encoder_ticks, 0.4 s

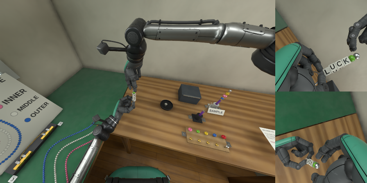R joints 114 22 -98 96 96 -80 51, 452 21 990, -40 -16 -90, 83 35 -43, 29, tips 15 25 124, 23 69 126, 6 69 125, -10 40 66, -21 39 59. L joints -11 8 -14 111 112 -23 -11, 452 12 892, 26 -95 19, -97 -26 1, 0, tips 18 -37 106, 19 -55 108, 7 -44 66, -10 -42 58, -21 -41 53. Torso joints 230. Base. Head 0 38. Camera 147 0 1282, 69 0 -72, 0 -100 0
3345,2295,938,3138,3136,1142,2629,29,15,25,124,23,69,126,6,69,125,-10,40,66,-21,39,59,1928,2138,1891,3315,3326,1788,1927,0,18,-37,106,19,-55,108,7,-44,66,-10,-42,58,-21,-41,53,230,0,0,2048,2049,2480

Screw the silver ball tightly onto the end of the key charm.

3288,2286,998,3102,3193,1145,2041,29,15,25,124,23,69,126,7,69,125,-10,41,66,-21,39,59,1928,2139,1890,3316,3325,1789,1929,0,19,-39,105,20,-52,106,7,-44,66,-10,-42,58,-21,-41,53,229,0,0,2048,2049,2480
